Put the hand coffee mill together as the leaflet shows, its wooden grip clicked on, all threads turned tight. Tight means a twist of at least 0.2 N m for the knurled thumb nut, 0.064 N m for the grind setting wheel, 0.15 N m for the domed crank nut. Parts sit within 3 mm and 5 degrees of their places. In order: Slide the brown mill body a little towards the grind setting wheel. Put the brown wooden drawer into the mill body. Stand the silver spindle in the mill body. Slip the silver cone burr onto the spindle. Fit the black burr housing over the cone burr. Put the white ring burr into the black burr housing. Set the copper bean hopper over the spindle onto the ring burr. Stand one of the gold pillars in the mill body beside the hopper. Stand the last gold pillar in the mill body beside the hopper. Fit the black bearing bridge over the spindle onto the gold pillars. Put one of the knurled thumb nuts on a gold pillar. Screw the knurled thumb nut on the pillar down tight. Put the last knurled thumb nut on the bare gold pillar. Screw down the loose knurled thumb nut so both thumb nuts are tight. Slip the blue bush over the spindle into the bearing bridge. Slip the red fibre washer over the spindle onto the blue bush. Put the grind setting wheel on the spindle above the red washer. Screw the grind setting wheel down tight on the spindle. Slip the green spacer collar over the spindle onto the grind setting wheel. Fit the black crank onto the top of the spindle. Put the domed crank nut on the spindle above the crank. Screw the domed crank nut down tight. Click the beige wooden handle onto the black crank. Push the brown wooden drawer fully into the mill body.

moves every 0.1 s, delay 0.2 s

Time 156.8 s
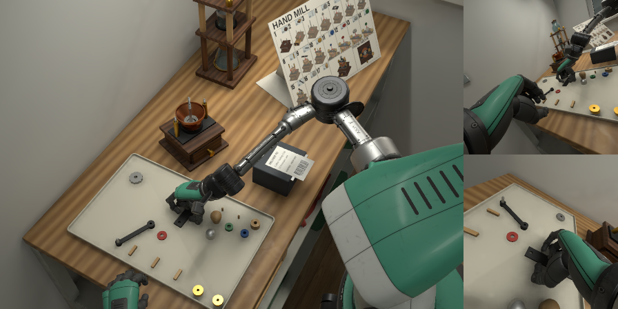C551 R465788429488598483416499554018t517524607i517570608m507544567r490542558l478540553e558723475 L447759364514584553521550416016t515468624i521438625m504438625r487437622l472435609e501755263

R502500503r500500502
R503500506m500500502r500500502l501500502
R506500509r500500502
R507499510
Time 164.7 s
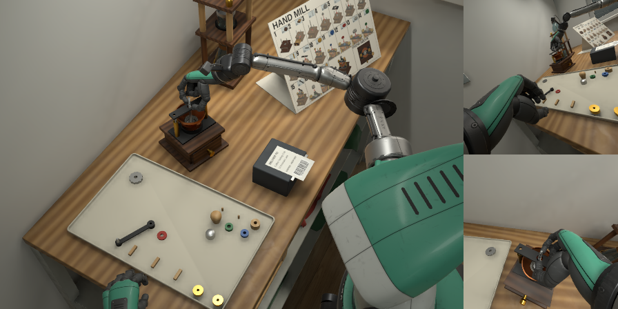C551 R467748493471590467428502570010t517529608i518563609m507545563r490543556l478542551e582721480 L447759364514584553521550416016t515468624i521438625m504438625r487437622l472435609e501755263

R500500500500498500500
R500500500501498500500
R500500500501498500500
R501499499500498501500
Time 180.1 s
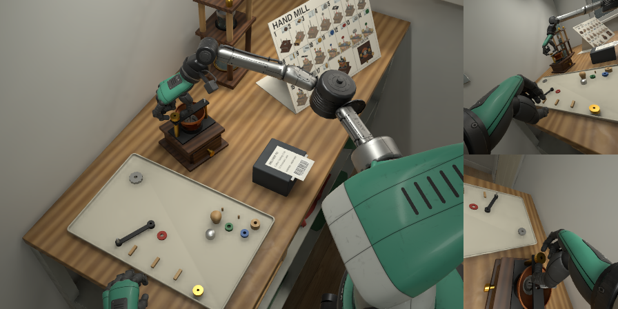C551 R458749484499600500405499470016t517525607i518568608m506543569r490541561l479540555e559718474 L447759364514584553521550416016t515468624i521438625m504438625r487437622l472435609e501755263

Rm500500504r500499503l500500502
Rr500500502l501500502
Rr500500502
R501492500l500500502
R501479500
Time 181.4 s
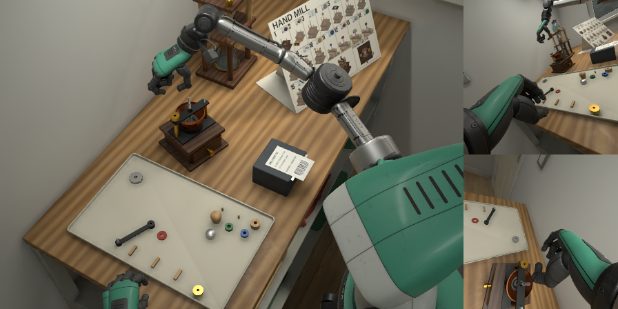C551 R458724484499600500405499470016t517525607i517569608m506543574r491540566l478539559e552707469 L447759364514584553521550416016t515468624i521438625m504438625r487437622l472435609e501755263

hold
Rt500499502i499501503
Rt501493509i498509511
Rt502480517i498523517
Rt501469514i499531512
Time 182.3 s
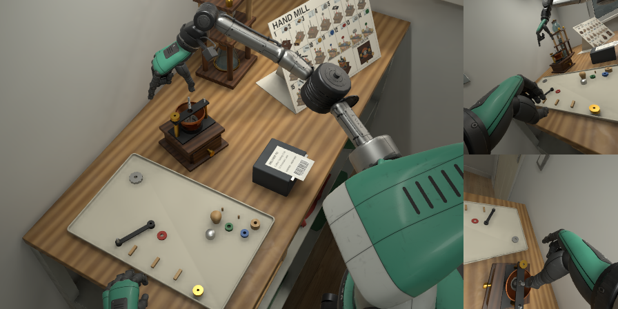C551 R458724484499600500405499470070t516489623i515605624m506543574r491540566l478539559e552707469 L447759364514584553521550416016t515468624i521438625m504438625r487437622l472435609e501754263

hold
R500500500t499502501i499493502
R500502500t500508502i500487502
R500505500t500513501i500484501
R500507500t500512501i500489500
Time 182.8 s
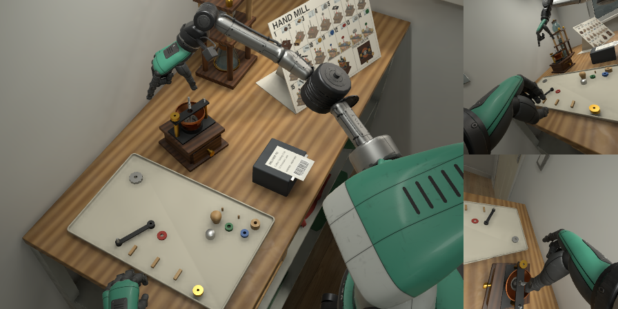C551 R458724484499600500405499470066t515490624i515598626m506543574r491540566l478539559e552708469 L447759364514584553521550416016t515468624i521438625m504438625r487437622l472435609e501754263

R500507500t500508499i500490499
R501506500t500507499i500489500
R501506500t500510500i500488500
R500507500t500512500i500495500
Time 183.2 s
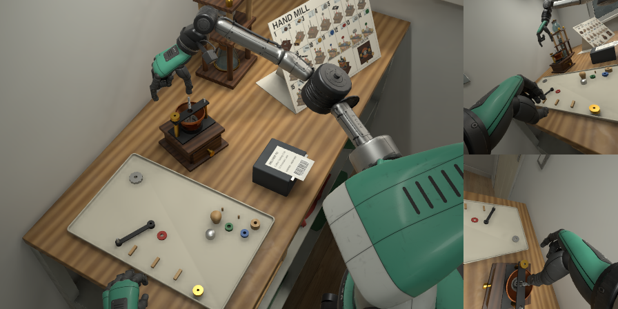C551 R458727484499600500405499470044t515504624i515583625m506543574r491540566l478539559e553709470 L447759364514584553521550416016t515468624i521438625m504438625r487437622l472435609e501755263

R500507500t500511500i500495500
R500506500t500510500i500496500
R501506500t500500499i500495500
R501506500t500504499i500490499m500500498r499500498l501501498
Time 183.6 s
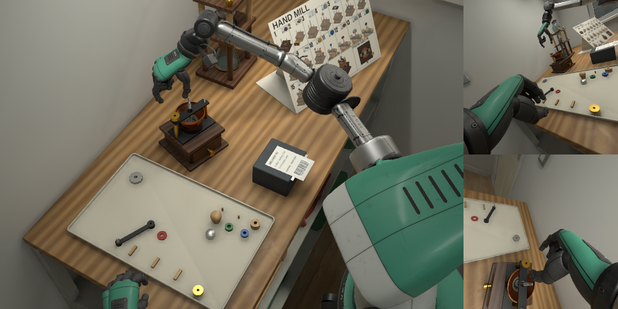C551 R458730484499600500405499470029t515516625i515575625m506543574r491540566l478539559e554710471 L447759364514584553521550416016t515468624i521438625m504438625r487437622l472435609e501755263

R500507500t500502500i500499500m500500501r499500500l501500500
R500507500t500504500i500498500m500500501
R500506500t500501500i500504500r500500501
R500506500l500500501
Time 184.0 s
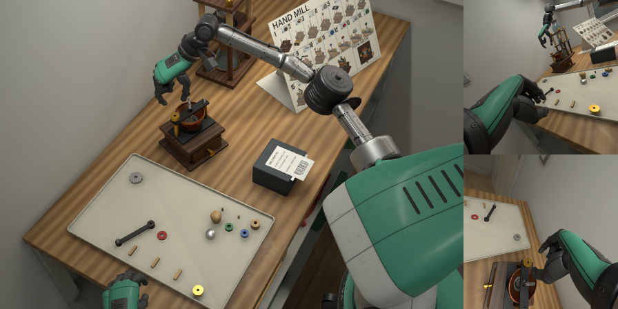C551 R458733484499600500405499470022t515520624i515570625m506543573r490540565l479539559e555712472 L447759364514584553521550416016t515468624i521438625m504438625r487437622l472435609e501755263

R500506499
R500507499
R500507500
R501507501
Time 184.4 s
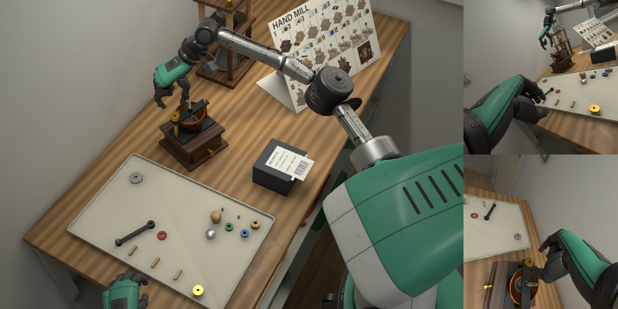C551 R458735484499600500405499470022t515521624i515572625m506543574r490540566l479539560e556713472 L447759364514584553521550416016t515468624i521438625m504438625r487437622l472435609e501754263

R501506500
R500509500e503499502
R500514500e505502502
R500519500
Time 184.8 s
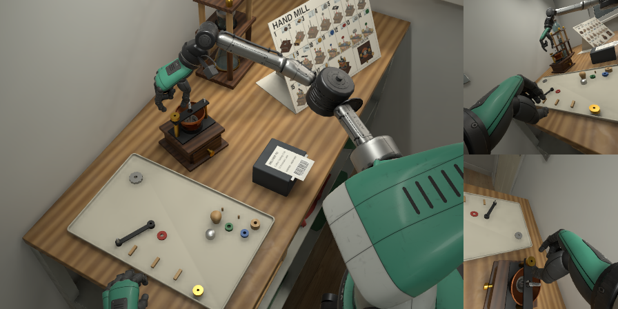C551 R458738484499600500405499470022t515520624i515573625m506543574r490540566l479539560e557714473 L447759364514584553521550416016t515468624i521438625m504438625r487437622l472435609e501755263

R500519500
R501514501
hold
R500500499
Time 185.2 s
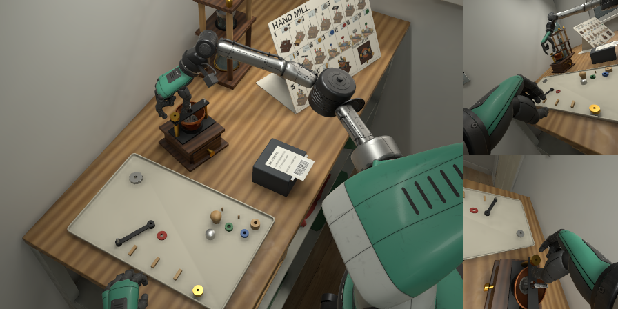C551 R458746484500600500405500470022t515520624i515573625m506543574r490540566l479539560e558716474 L447759364514584553521550416016t515468624i521438625m504438625r487437622l472435609e501755263

hold
Rt500502500i500499500
Rt500504500i500496500
hold
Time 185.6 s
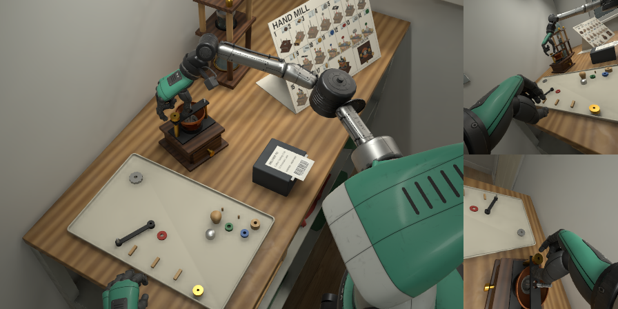C551 R458746484499600500405499470022t515521624i515572625m506543574r490540566l479539560e558717474 L447759364514584553521550416016t515468624i521438625m504438625r487437622l472435609e501755263

Rt500503500i500496500
Rt500503500i500496500
Ri499496500
Rt499503500i499496500
Rt500503500i500496500
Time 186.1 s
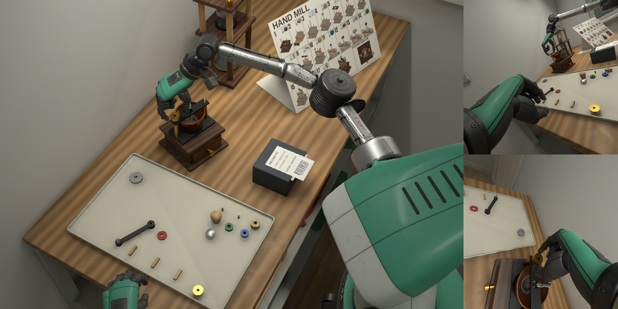C551 R458746484499600500405499470015t515525624i516567625m506543574r490540566l479539560e558717474 L447759364514584553521550416016t515468624i521438625m504438625r487437622l472435609e501755263

Rt500500501i501495500
Rt500501500i500498500
Rt500506498i500494498m500500498r500500498l500500499
Rt501511497i501490497m500500497r500500497l501500497
Rt501511497i502490497m500500497
Rt501511498i502489497m500500497r500500497l501501497
Rm500500497r500500497l501500497
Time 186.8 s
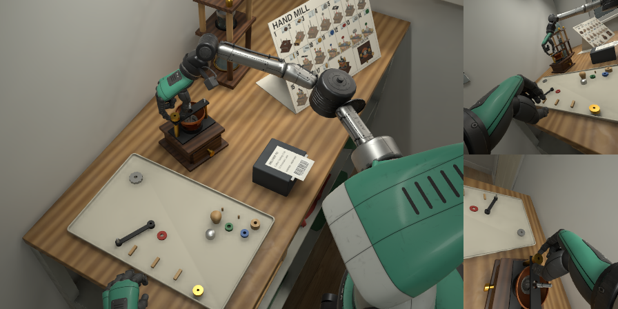C551 R458746484499600500405499470011t516528624i515564625m506543572r490540564l479539557e558717474 L447759364514584553521550416016t515468624i521438625m504438625r487437622l472435609e501755263

Rm500500497l500500498
Rm500500497r500500497l500500498
hold
Rm500500497r500501497l500501498
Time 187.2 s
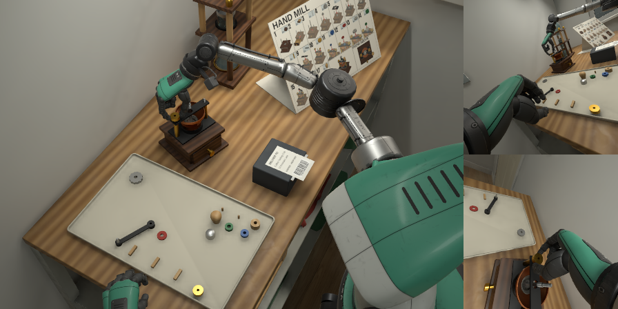C551 R458746484499600500405499470011t516528624i516564625m506544568r490540560l479539554e558717474 L447759364514584553521550416016t515468624i521438625m504438625r487437622l472435609e501755263

hold
Rm500500497r500501498l500501498
hold
hold
Rm500501499r500501499l500501499
